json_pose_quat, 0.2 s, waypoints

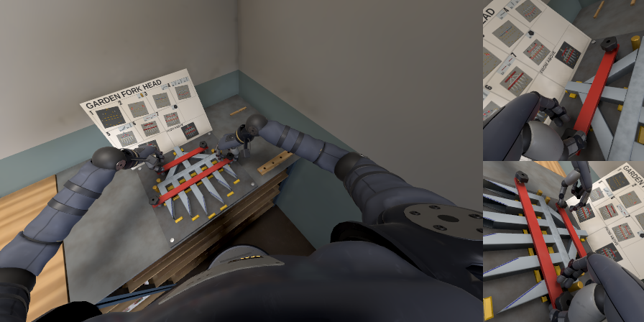R 513 -64 915, 1 0 -100, 42 91 1, 39, tips 13 19 125, 24 73 126, 7 74 125, -10 40 66, -21 39 60. L 548 225 918, 0 -1 -100, -96 27 0, 26, tips 37 -32 121, 24 -74 126, 7 -74 126, -10 -40 66, -21 -39 59. Base. Head -14 56. Camera 116 -22 1478, 54 -14 -83, -25 -97 0
{"right": {"position": [0.513, -0.064, 0.915], "rotation": [0.003, 0.217, 0.976, 0.002], "gripper": 0.039, "thumb": [0.013, 0.019, 0.125], "index": [0.024, 0.073, 0.126], "middle": [0.007, 0.074, 0.125], "ring": [-0.010, 0.040, 0.066], "little": [-0.021, 0.039, 0.060]}, "left": {"position": [0.548, 0.225, 0.918], "rotation": [0.001, 0.605, -0.796, 0.003], "gripper": 0.026, "thumb": [0.037, -0.032, 0.121], "index": [0.024, -0.074, 0.126], "middle": [0.007, -0.074, 0.126], "ring": [-0.010, -0.040, 0.066], "little": [-0.021, -0.039, 0.059]}, "base": [0.000, 0.000, 0.000], "head": [-0.252, 0.978]}

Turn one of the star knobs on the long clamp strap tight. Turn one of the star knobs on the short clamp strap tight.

{"right": {"position": [0.501, -0.068, 0.913], "rotation": [0.001, 0.218, 0.976, -0.001], "gripper": 0.038, "thumb": [0.015, 0.019, 0.125], "little": [-0.022, 0.039, 0.059]}, "left": {"position": [0.541, 0.250, 0.914], "rotation": [0.000, 0.608, -0.794, -0.001], "gripper": 0.044, "thumb": [0.027, -0.014, 0.124]}, "base": [0.000, 0.000, 0.003]}
